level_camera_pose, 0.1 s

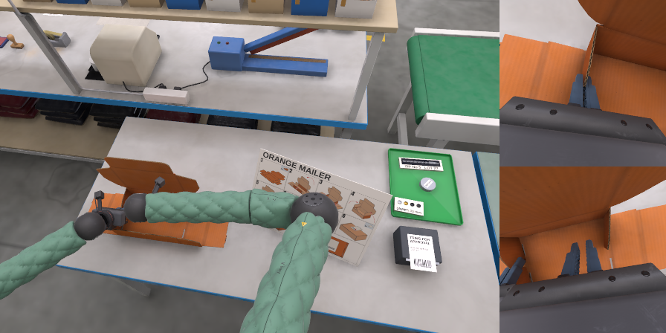R -358 1029 484, 7 90 44, 99 0 -16, 13. L -542 1095 506, 10 77 63, 99 0 -16, 2. Base. Camera 1125, -5 85 53, 100 6 0
R410757371507590544599500484013 L365774376510577563599500484002 B500500500

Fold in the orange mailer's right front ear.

R415756361505593536599500484010 L365775376510577563599500484000
